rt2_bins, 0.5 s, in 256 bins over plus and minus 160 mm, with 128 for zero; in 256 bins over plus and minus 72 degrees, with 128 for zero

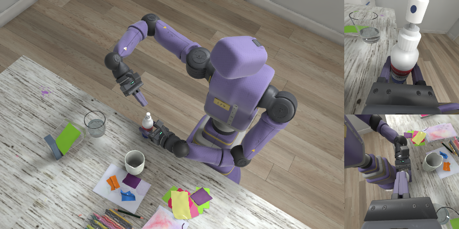R 266 -262 207, 14 81 -57, 99 -17 0, 0. L 270 -244 61, -16 -96 -24, -99 16 0, 40. Camera 830 104 1214, -49 -22 -85, -53 84 9

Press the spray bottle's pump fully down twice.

0 131 143 93 128 128 128 255 128 128 128 128 128 128 136
